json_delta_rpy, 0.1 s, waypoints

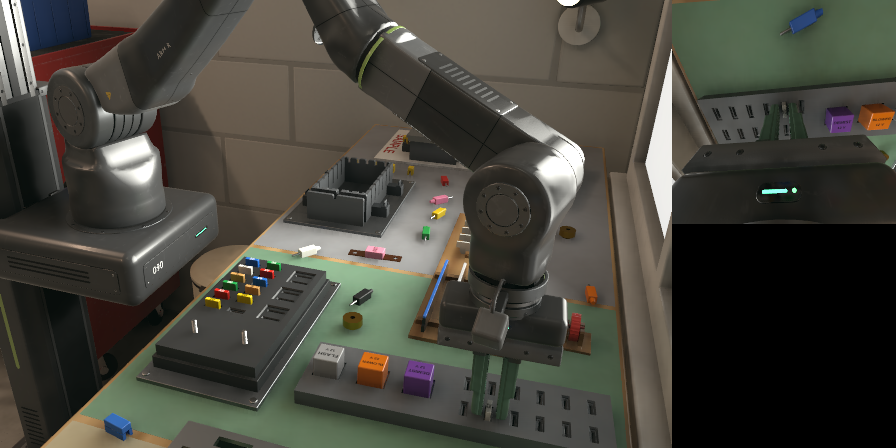R 684 -254 33, 0 0 -100, -100 -3 0, 13. Base. Camera 697 -773 466, -29 85 -43, 95 33 0

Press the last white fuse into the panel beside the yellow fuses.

{"arm": {"position": {"x": -0.2, "y": -0.2, "z": 0.6}, "rotation": {"roll": -0.1, "pitch": 0.2, "yaw": 0.2}, "grip": 0.00}, "base": {"forward": 0.3, "left": 0.2, "turn_left": 0.0}}
